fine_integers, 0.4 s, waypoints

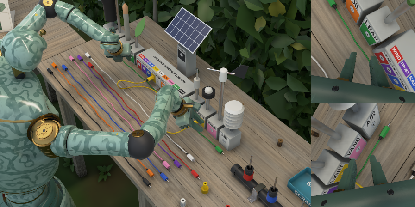R 645 -362 920, 53 -29 -79, -68 -71 -19, 27. L 625 159 920, 45 29 -85, 72 -68 15, 27. Base. Camera -156 -1310 2279, 38 60 -71, 82 -56 -3
64498,-36210,91985,26770,-11701,9837,2712,62479,15938,91978,-26822,-12198,-8436,2736,0,0,0

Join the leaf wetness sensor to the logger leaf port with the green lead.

64060,-39031,91801,22987,-17309,10220,2712,62478,23415,91901,-23163,-17570,-8308,2736,12,3,3
